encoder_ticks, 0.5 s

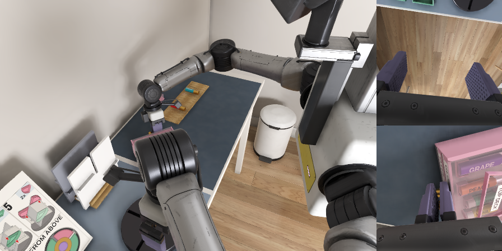R joints 82 38 -95 80 98 -78 4, 587 -221 68, -12 17 -98, -57 80 21, 7. L joints 122 63 -94 119 -66 103 40, 401 299 364, 2 0 -100, -32 -95 -1, 94. Torso joints 366. Base. Camera 322 538 834, 13 -72 -68, -99 -16 -1
2986,2483,965,2954,3164,1159,2096,7,3433,2760,976,3400,1296,3221,2504,94,366,0,0,2048

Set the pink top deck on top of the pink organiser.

3015,2481,975,2903,3178,1087,1991,8,3433,2760,976,3400,1296,3221,2504,94,366,0,0,2048
